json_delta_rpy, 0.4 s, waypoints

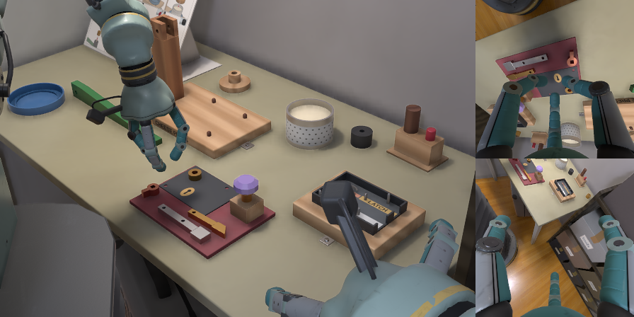R 429 -105 1062, 20 74 -65, 95 -30 -6, 142, tips 0 -82 147, 71 41 147, -71 41 147. L 254 514 834, 14 -9 -99, -75 64 -17, 27, tips 0 22 147, 19 -11 146, -19 -11 146. Base. Camera 285 -449 1448, 9 83 -55, 99 -13 -4

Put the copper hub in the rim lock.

{"right": {"position": {"x": 0.2, "y": -0.1, "z": -0.1}, "rotation": {"roll": 0.0, "pitch": -0.1, "yaw": 0.0}}, "left": {"position": {"x": -26.1, "y": 20.1, "z": -42.2}, "rotation": {"roll": 6.4, "pitch": 4.9, "yaw": -8.9}, "grip": 0.21, "thumb": {"thumb_x": 0.0, "thumb_y": 0.4, "thumb_z": 0.2}, "index": {"index_x": 1.1, "index_y": -0.8, "index_z": 0.6}, "middle": {"middle_x": -1.1, "middle_y": -0.8, "middle_z": 0.6}}, "base": {"forward": 0.1, "left": -0.1, "turn_left": 0.0}}
